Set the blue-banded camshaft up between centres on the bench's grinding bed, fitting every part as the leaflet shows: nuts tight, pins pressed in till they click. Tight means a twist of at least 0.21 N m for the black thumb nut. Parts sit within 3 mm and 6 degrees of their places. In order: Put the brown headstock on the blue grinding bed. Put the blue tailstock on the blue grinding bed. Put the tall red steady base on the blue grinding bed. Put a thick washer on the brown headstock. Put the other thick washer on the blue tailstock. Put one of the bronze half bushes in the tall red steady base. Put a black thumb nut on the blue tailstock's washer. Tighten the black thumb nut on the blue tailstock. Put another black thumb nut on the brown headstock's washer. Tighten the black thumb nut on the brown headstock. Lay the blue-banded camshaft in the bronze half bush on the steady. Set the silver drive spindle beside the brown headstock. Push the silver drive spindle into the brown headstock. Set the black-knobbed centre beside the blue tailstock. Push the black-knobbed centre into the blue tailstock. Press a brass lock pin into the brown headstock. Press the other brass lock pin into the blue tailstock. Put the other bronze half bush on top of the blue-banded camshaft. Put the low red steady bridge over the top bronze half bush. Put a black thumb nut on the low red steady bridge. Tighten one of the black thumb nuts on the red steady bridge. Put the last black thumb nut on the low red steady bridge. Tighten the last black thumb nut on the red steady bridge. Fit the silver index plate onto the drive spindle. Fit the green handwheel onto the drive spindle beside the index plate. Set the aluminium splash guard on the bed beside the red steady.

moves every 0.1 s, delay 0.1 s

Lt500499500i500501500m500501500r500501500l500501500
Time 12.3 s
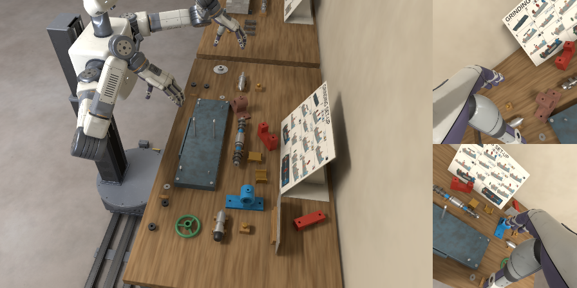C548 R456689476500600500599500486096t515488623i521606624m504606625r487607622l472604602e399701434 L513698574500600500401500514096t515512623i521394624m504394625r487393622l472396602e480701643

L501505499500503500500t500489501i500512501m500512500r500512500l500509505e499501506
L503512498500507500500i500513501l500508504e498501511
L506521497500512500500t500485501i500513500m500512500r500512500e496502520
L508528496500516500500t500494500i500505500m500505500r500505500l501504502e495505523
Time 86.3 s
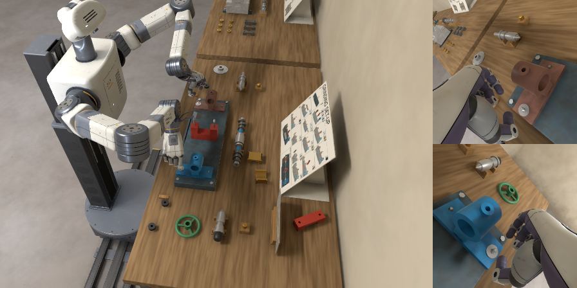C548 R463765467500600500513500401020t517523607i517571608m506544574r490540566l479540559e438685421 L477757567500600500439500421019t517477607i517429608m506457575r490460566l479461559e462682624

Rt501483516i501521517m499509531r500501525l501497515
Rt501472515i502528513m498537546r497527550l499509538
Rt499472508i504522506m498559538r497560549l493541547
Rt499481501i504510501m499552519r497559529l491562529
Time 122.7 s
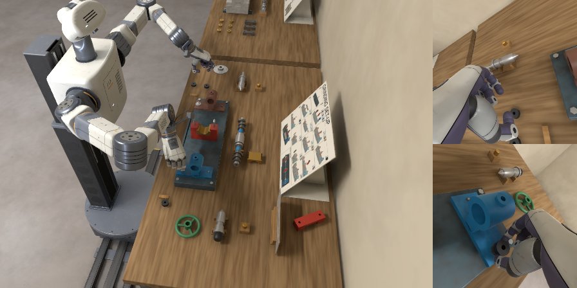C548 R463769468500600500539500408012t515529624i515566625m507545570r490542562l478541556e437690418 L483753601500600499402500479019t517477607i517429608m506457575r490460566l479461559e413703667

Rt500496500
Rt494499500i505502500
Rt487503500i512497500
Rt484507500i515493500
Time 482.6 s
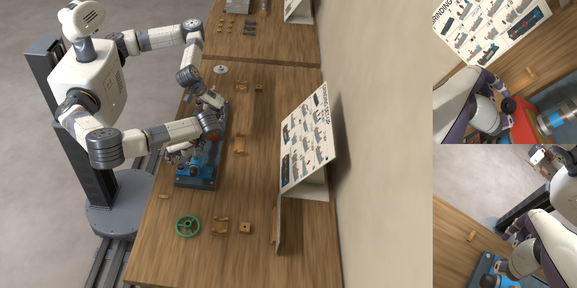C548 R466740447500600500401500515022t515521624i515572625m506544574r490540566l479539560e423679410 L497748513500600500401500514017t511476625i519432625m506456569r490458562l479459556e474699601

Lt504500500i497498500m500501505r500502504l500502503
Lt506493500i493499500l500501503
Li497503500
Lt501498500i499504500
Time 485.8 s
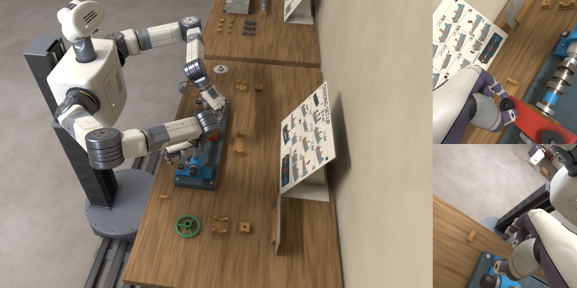C548 R466740447500600500401500515022t515521624i515572625m506544574r490540566l479539560e423679410 L497748513500600500424500565010t518470625i515436625m507455563r490457556l478458551e471702612

L503500501499510500500t497460480i507535481
L502500501500510500500e498497505
L502500500500510500500
L502499500500510500500
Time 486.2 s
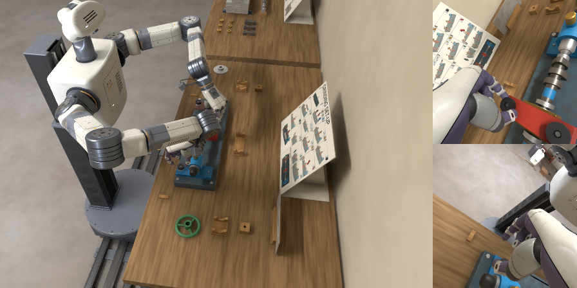C548 R466740447500600500401500515022t515521624i515572625m506544574r490540566l479539560e423679410 L497748513500600500433500574010t518470625i515436625m507455563r490457556l478458551e470701614

L502499500500510500500
L502500499500510500500t496460480i507536481
L501500499500510500500
L501499499499509500500
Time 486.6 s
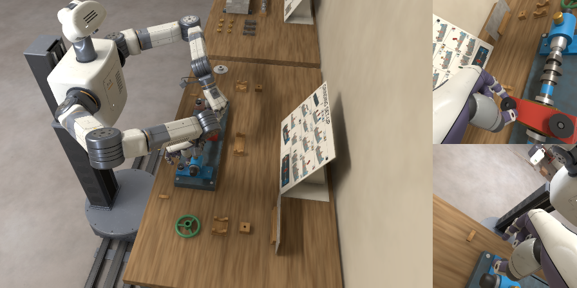C548 R466740447500600500401500515022t515521624i515572625m506544574r490540566l479539560e423679410 L497748513500600500443500582009t518470624i515436625m507455563r490457556l478458551e470702615

L501499499499507499500
L501499499500505500500t494460480
L501500499500504500500
L501500499500504500500
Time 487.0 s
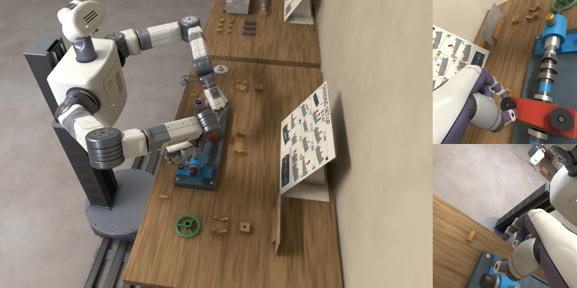C548 R466740447500600500401500515022t515521624i515572625m506544574r490540566l479539560e423679410 L497748513500600500448500586010t518470625i515437625m507455563r490457556l478458551e470703615

L501499499500504499500
L501499499500504500500
L501500499500504500500
L501500499499505500500t493460480
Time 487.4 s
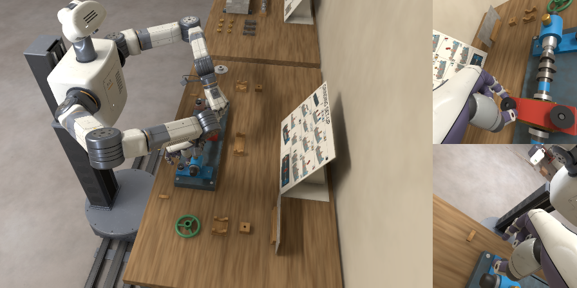C548 R466740447500600500401500515022t515521624i515572625m506544574r490540566l479539560e423679410 L497748513500600500451500587009t518470625i515436625m507455563r490457556l478458551e470703616

L501499499500505500500
L501499499500504500500
L501500499500504500500
L501500499499504500500t492460480i507536480
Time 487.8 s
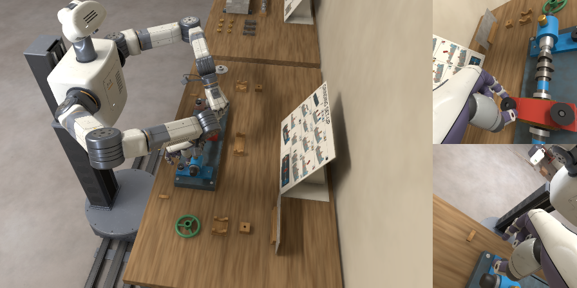C548 R466740447500600500401500515022t515521624i515572625m506544574r490540566l479539560e423679410 L497748513500600500455500589009t518470625i515436625m507455563r490457556l478458551e470704616

L501499499500504500500
L501499499500505499500
L501500499500505499500
L501500499499504500500
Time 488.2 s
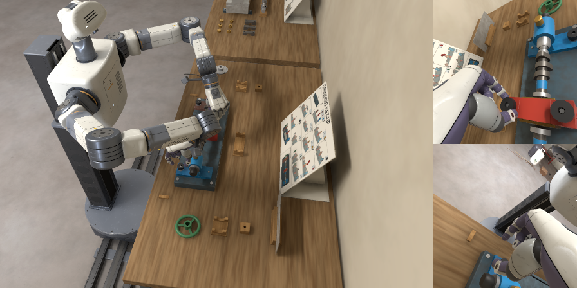C548 R466740447500600500401500515022t515521624i515572625m506544574r490540566l479539560e423679410 L497748513500600500459500591009t518470625i515436625m507455563r490457556l478458551e470704616

L501499499500504500500
L501499499500504500500
hold
hold
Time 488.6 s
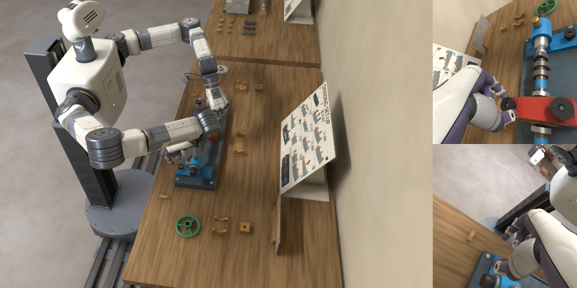C548 R466740447500600500401500515022t515521624i515572625m506544574r490540566l479539560e423679410 L497748513500600500462500593009t518470625i515436625m507455563r490457556l478458551e470705616

L500500500500500500500
hold
hold
hold
